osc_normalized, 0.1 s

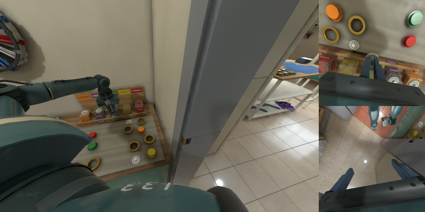R 348 -229 1291, 0 0 -100, 0 100 0, 110. L 391 526 932, -1 0 -100, -67 74 1, 11. Base. Head 29 40. Camera 104 40 1392, 67 37 -64, 48 -88 0

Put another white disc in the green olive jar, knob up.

[0.000, 0.000, 0.000, 0.000, 0.000, 0.000, -1.00, 0.082, 0.104, 0.025, 0.000, 0.000, 0.000, 1.00, 0.000, 0.000, 0.000, 0.000, 0.000]
